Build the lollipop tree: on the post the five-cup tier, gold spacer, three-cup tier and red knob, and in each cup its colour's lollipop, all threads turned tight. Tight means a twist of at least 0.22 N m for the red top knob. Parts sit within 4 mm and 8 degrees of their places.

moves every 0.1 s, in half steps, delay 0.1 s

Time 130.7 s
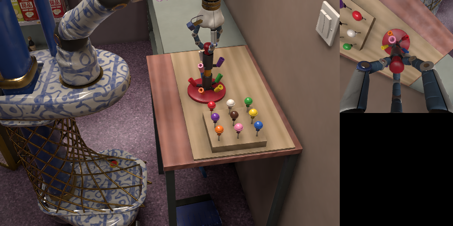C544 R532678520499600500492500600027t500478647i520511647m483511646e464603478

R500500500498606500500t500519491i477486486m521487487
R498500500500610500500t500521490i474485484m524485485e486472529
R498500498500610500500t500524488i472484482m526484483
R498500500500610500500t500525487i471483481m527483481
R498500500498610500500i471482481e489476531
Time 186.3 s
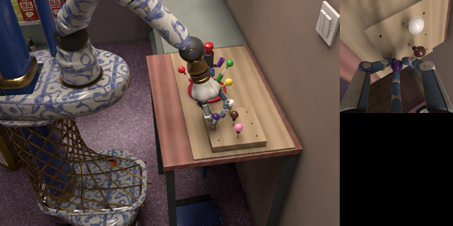C544 R532708464529595486563470429023t500481647i519511646m484509647e455594483

R500482500
R500468502t500506498e482490500
R503454506e476486502
R508444517502498504500
R517440533503496508500
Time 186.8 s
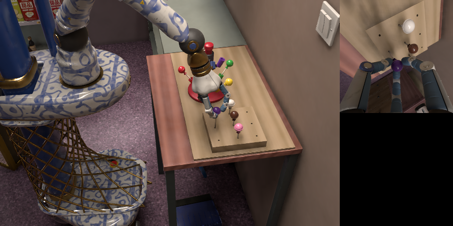C544 R533700465529595486563470429022t500482647i519511646m484509646e451591484

R526442550503494512500
R534444565505492514500t500507497i490495496m509495496
R537446575505490516500t500508496i489494495m510494495
R537448577505490516500t500509496
R539450579506490518500i489494495
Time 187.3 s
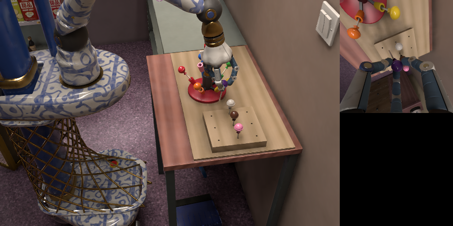C544 R540685481518598491571480433022t500482646i518511646m484509646e453590488

R539450577508492517500
R539450577507492515500
R539450577505490516500e556532517
R537452577506490518500e562540521
R534460569505492516500
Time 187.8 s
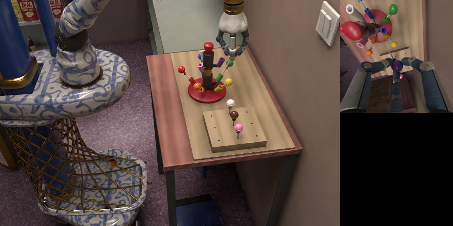C544 R550671502503600497579495438022t500483646i518511646m484509646e466596494

R525472556503492512500
R516488541503494508500
R508500521t500507497i491495496m509495495
R505506508500500502500t500505498i492496497m507496497
hold
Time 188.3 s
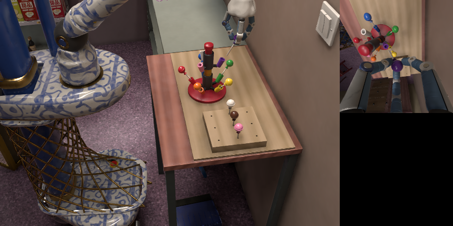C544 R554666513495600499582504442022t500482646i518511646m484509646e477604500

hold
R498500498m508496496
hold
hold
hold
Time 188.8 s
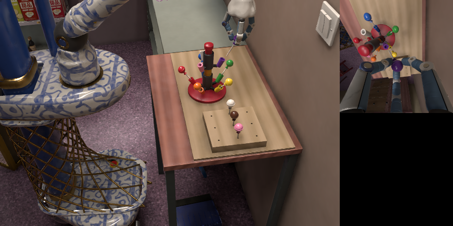C544 R554667513494600499581504442022t500482647i518511646m484509646e477604500

R498502502498498498500
R495504506496498498500
R489508513492498499500
R485512515490496499500
R487516513492496499500
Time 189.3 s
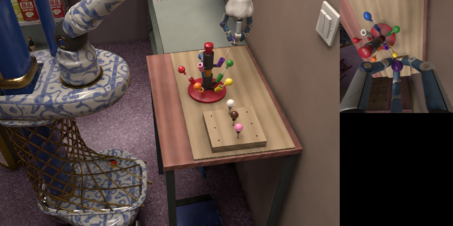C544 R553668515495600495582501443022t500482647i518511646m484509646e476603501

R489520509496498498500
R488522505
R488524503
R490526501
R490524501
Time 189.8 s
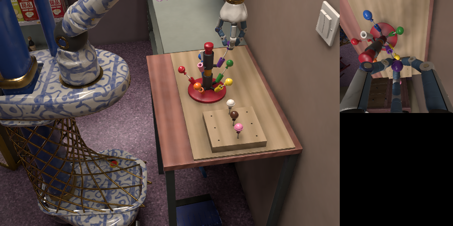C544 R549674517497600492583498445022t500482647i518511646m484509646e474600502

R492518501i492495497m508497497
R494512501
hold
R498502500
Rt500506497i491494496m509496496
Rt500507497i490493495m510495495
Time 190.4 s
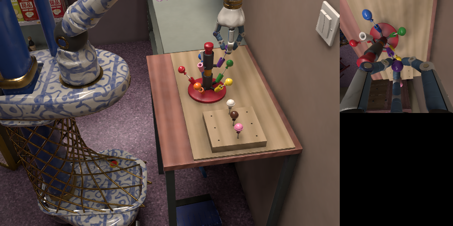C544 R548678517497600492583498444022t500483646i518512646m484510646e473599501

Rt500508497i489493495m511494495
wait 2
R500500500t500504499i494497498m506497498
Rt500499500i500499500m501500500
R500500500i501500500m499500500
Rt500498500i501500500m499501500
Rt500498500i501501500m498501500
Rt500497500i502501500m498501500
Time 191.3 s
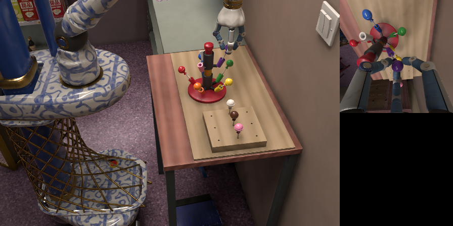C544 R548678517497600492583498445026t500481647i520512647m483511647e473599501

Rt500493500i505503500m495503500
R500496500i505502500m495502500
R500488502i502501500
R500476502t500498500i500499500
R500462502
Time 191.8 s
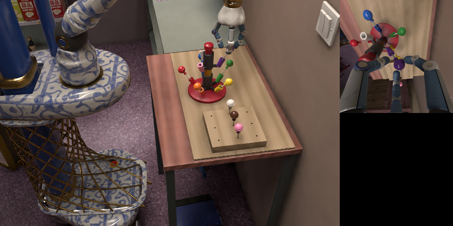C544 R548676517497600492583498445037t500474647i524515647m478513647e473599502

R500458496500502498500
R498464482500504496500
R495484462499506494500e478488480
R491512443501510490500
R490538429503512486500
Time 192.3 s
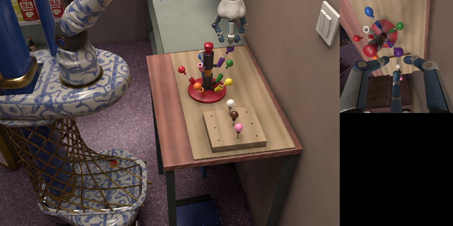C544 R548669512500600492581495442037t500473647i524514647m477513647e469596501

R490554425503512484500
R490562425501512484500
R490566425500514482500
R490568427502514482500
R490566433503512484500
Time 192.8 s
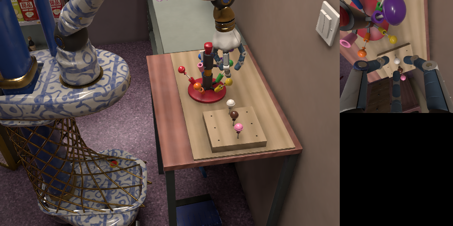C544 R545685492514599493572485432037t500473647i524514647m477513647e461593492

R493564442501510488500e495512468
R498556458499508492500e504516474
R502544474499504494500
R503530490
R502514496
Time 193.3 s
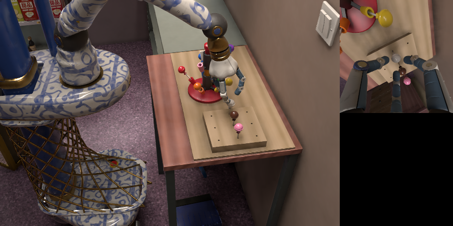C544 R545700480522597493566480427037t500473647i524514647m477513647e461597485

hold
R500500500
R500500502
hold
hold
hold
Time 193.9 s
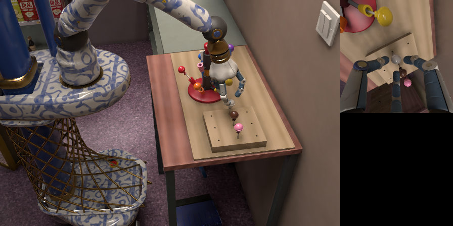C544 R545701480522597493566480427037t500473647i524514647m477513647e462597485

R502506500
R504514500
R506524499
R506530497t500503500i497498500m503498500
R506524497t500505500i495497500m505497500
R504516500t500505500
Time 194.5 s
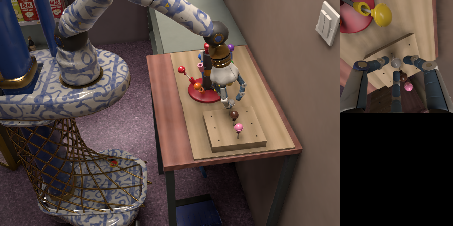C544 R546706480522597493566480427036t500474647i523513647m478513647e465600484

Rt500505500i495497500m505497500
R500502500t500505500i495497500m505497500
Rt500505500i495497500m505497500
Rt500502499i497498498m504498498
Rt500505497i492496495m508495495
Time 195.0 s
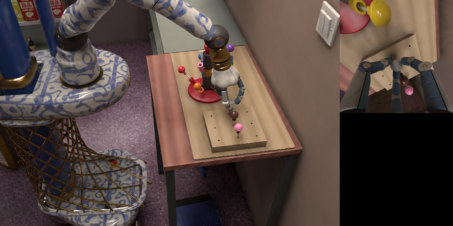C544 R547708480523597493566480427024t500480647i518510648m483510648e466601484

Rt500508495i488493493m512493493
Rt500509496
R500492500i490494495
R500480500
R496462500
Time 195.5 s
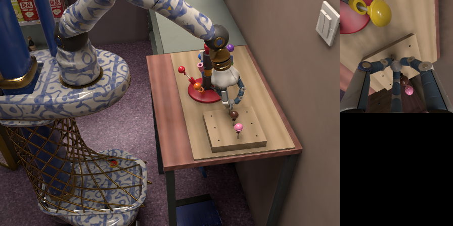C544 R547707480522597493566480427022t500481646i517509646m484509647e466600484

R494446503
R485430507498496498500
R471418513494494499500
R456414520490492499500
R448414525488488499500e429448542
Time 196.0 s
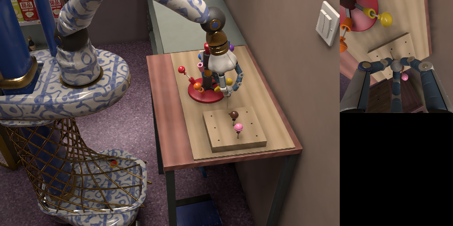C544 R543692481524597491567477429022t500481646i517509646m484509647e457592488

R442412525488486501500
R440414527488486501500
R443422539488486499500
R448438553488486499500
R452460570488486501500
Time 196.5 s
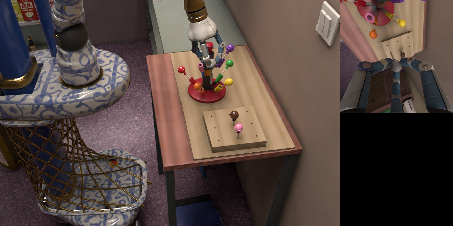C544 R529669488527595483574468441022t500481646i517509646m484509647e436579504

R457478586488486501500
R462490598488486499500
R469498601488486499500
R485500604488486501500
R503500602488486501500
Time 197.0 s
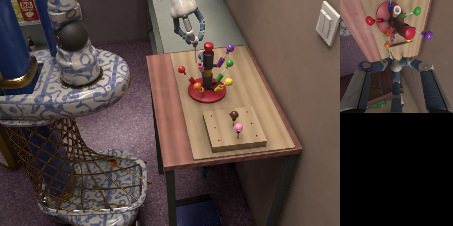C544 R517663511531592476580461455022t500481646i517509646m484509647e422576523

R522500596490488501500
R534502589490488499500
R538508571492490499500e586518446
R529514552494492499500e575520463
R516514527e545512484
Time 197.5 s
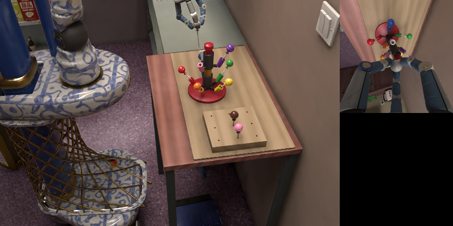C544 R522664535535589470585456469022t500481646i517509646m484509647e436578515

R507510511
R502506502500498500500
hold
hold
hold
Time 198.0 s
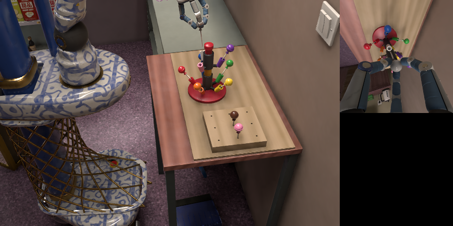C544 R525666539536588469585456472022t500481646i517509646m484509646e442580513

hold
R500504500
R500508502
R500514502498500498500
R500520502i489495495m510493494
R500524500
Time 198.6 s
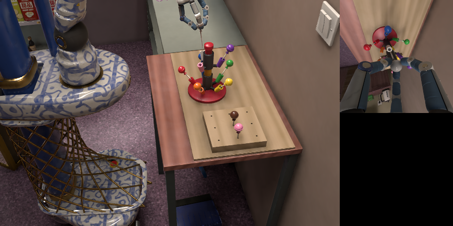C544 R525668539536588469585455472022t500481646i517509646m484509647e443580513

R502522496498500500500
R501522492
R503524490
R503526490
R503524490
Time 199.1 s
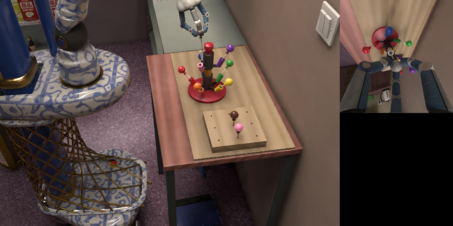C544 R525675537537587468585454473022t500481646i516510646m484509646e448582512

R501518492
R502510496
R500506498
Ri491494496m511494495
hold
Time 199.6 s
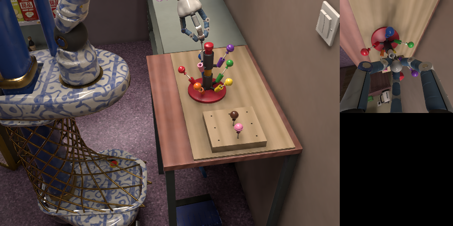C544 R526678536537587468585454473021t500481646i516510646m484509646e449582511

hold
hold
R500502496t500504499i495497498m505497498
Rt500499500i499500500m500499500
R500502498i501500500m499500500
Rt500498500i501500500m499501500
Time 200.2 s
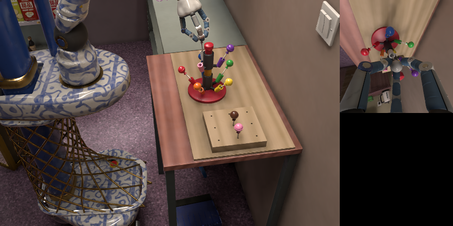C544 R526678536537587468585454473023t500481646i517510646m483510646e449582511

Rt500498500i502501500m498501500
Rt500497500i502501500m498502500
Rt500495500i504503500m495503500
R498496500i504502500
R496490504t500497500
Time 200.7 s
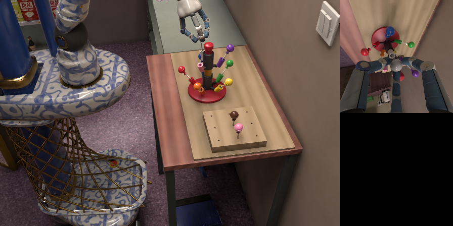C544 R526678536537587468585454473030t500476646i520512646m480512646e449582511

R491478507m498501500
R485464511
R482456504
R483454485500500502500
R486460459500498504500
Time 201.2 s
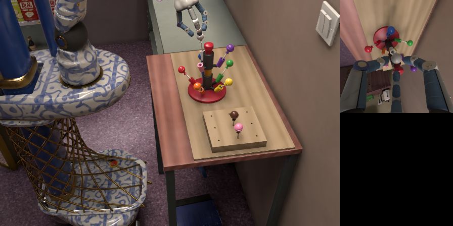C544 R523671537537587468585454473037t500473646i523513646m477514646e442579514

R490472431500496504500
R496484410501496506500
R502492402501498506500
R509504397499498506500
R518518402499496506500e519506462
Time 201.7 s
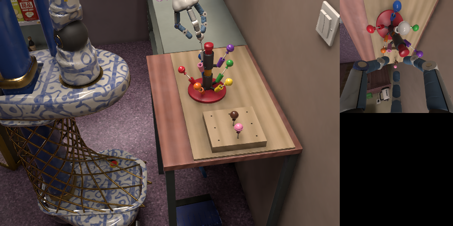C544 R521665519533589469587458475037t500473646i523513646m477514646e428576518

R526530407499496506500e537512437
R534540409499496506500e550518425
R538548410499496506500e554524423
R539550414501496506500
R539548412499496506500
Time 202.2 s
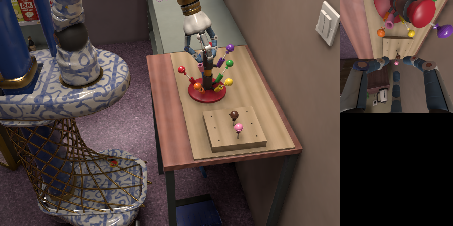C544 R529674494529591470591464478037t500473646i523513646m477514646e439580502

R539548412498496504500
R539550414498496504500
R539550414499496506500
R539548416499496506500e543554440
R537550419498498504500e541556442
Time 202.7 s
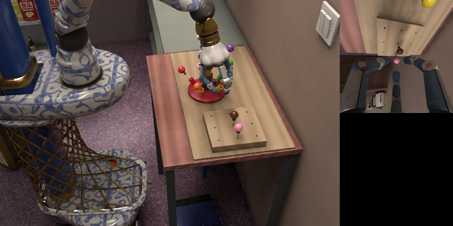C544 R539687471524593472594470482037t500473646i523513646m477514646e452591485

R534548429498498502500
R527546445498498502500
R519538464
R513524483
R505514494
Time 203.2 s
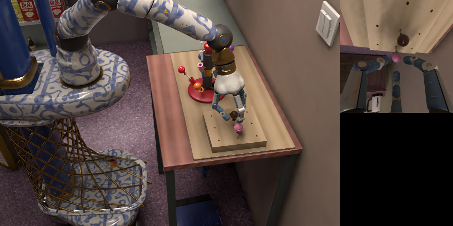C544 R547699454521594472595473484037t500473646i523513646m477514646e461604474

hold
R502500502500498500500
hold
R500500500500500500500
hold
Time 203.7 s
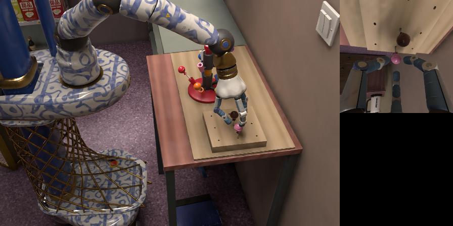C544 R548701453522593472595473484037t500473646i523513646m477514646e462605473

hold
R502504500
R502512500
R504522496
R505528494t500502500i498499500m502499500
R505524494t500504500i496498500m504498500
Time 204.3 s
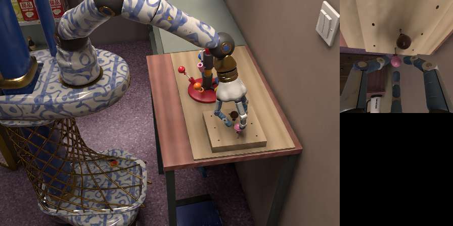C544 R549705453522593472595473484037t500474646i523513646m477514646e463606473

R504514496
R500506498t500504500i496498500m504498500
Rt500504500i496498500m504498500
Rt500504500i496498500m504497500
Rt500504500i496497500m504497500
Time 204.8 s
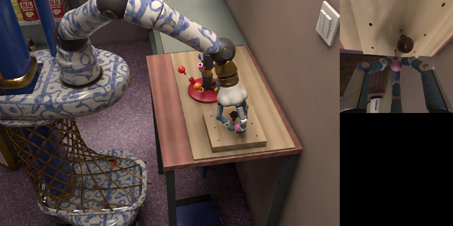C544 R549707452522593471595473484025t500480646i518510647m482511647e465609472

Rt500501499i497498498m503498498
Rt500504498i493496496m507496496
Rt500508496i489494494m511494494
R500492500
R500482500
